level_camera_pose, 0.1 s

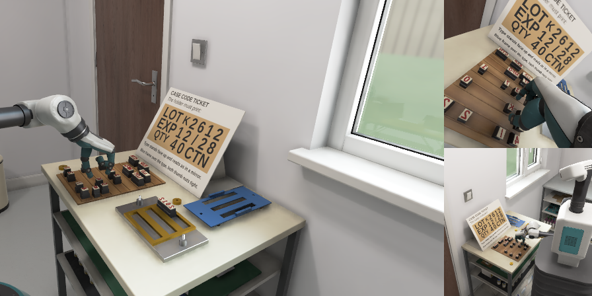R -322 400 824, 0 100 0, 76 0 65, 21, tips 15 22 125, 15 72 126, 6 43 74, -10 40 66, -21 40 60. Base. Camera 458, 4 33 94, 99 -11 0
R420600456500600500576500565021t500500500i500500500m500500500r500500500l500500500 B500500500

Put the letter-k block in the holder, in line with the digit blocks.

R419602456500600500576500565015t500507500i500493500
